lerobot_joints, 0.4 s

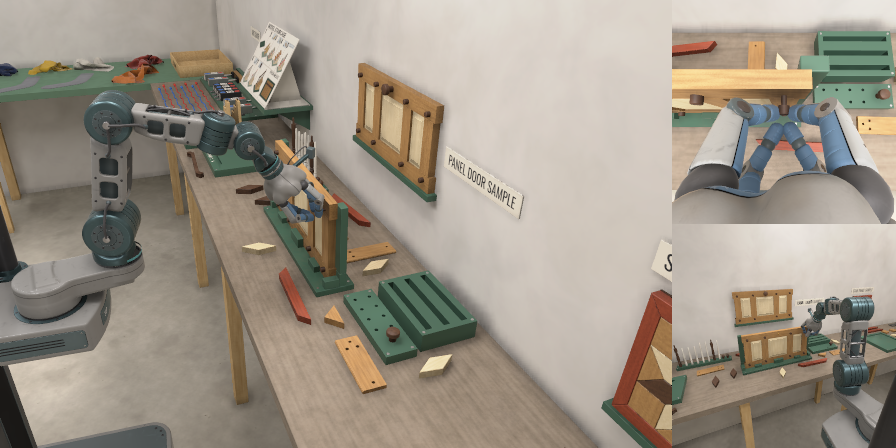R joints -12 22 2 109 -10 35 129, 693 12 226, 57 6 -82, -51 -76 -41, 12, tips 0 -20 157, 20 0 157, 0 11 153, -13 0 154. Torso joints 594. Base. Camera 390 -1197 888, 26 84 -49, 96 -28 2
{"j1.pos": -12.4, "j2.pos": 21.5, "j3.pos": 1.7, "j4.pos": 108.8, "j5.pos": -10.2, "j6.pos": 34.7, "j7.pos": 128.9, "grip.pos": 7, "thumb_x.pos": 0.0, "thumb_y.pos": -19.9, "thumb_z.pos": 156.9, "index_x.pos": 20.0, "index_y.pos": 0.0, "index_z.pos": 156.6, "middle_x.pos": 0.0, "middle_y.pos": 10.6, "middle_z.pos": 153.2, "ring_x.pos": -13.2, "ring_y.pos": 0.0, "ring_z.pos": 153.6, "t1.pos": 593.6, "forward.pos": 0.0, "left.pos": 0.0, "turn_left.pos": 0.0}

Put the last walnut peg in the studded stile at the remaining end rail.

{"j1.pos": -12.4, "j2.pos": 20.9, "j3.pos": 4.2, "j4.pos": 106.1, "j5.pos": -9.8, "j6.pos": 35.1, "j7.pos": 129.2, "grip.pos": 0, "thumb_x.pos": 0.0, "thumb_y.pos": -13.8, "thumb_z.pos": 153.8, "index_x.pos": 9.8, "index_y.pos": 0.0, "index_z.pos": 152.4, "middle_x.pos": 0.0, "middle_y.pos": 8.6, "middle_z.pos": 152.2, "ring_x.pos": -11.2, "ring_y.pos": 0.0, "ring_z.pos": 152.6, "t1.pos": 593.6, "forward.pos": 0.0, "left.pos": 0.0, "turn_left.pos": 0.0}
